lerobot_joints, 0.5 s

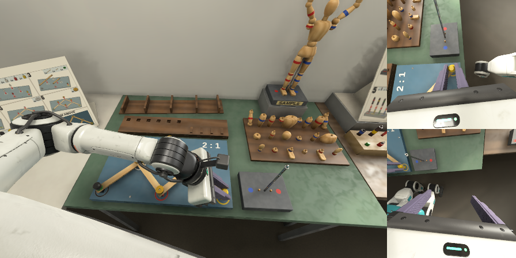R joints 101 85 -70 132 -67 112 -128, 280 -342 300, 0 0 -100, 0 -100 0, 128. L joints 56 37 -85 128 -131 62 19, 334 -21 70, 17 -52 -84, -95 -31 0, 21. Torso joints 340. Base. Head 16 50. Camera 144 21 564, 62 18 -76, 28 -96 0
{"right_j1.pos": 100.9, "right_j2.pos": 84.6, "right_j3.pos": -69.7, "right_j4.pos": 132.0, "right_j5.pos": -67.3, "right_j6.pos": 111.8, "right_j7.pos": -128.0, "right_grip.pos": 100, "left_j1.pos": 55.9, "left_j2.pos": 36.9, "left_j3.pos": -85.3, "left_j4.pos": 127.6, "left_j5.pos": -131.2, "left_j6.pos": 62.1, "left_j7.pos": 18.9, "left_grip.pos": 16, "t1.pos": 339.5, "forward.pos": 0.0, "left.pos": 0.0, "turn_left.pos": 0.0, "pan.pos": 16.1, "tilt.pos": 49.8}

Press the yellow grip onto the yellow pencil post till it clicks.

{"right_j1.pos": 100.9, "right_j2.pos": 84.6, "right_j3.pos": -69.7, "right_j4.pos": 131.9, "right_j5.pos": -67.3, "right_j6.pos": 111.8, "right_j7.pos": -128.0, "right_grip.pos": 100, "left_j1.pos": 55.2, "left_j2.pos": 37.0, "left_j3.pos": -85.7, "left_j4.pos": 127.1, "left_j5.pos": -132.0, "left_j6.pos": 61.4, "left_j7.pos": 18.6, "left_grip.pos": 0, "t1.pos": 339.5, "forward.pos": 0.2, "left.pos": 0.0, "turn_left.pos": 0.0, "pan.pos": 16.1, "tilt.pos": 49.7}
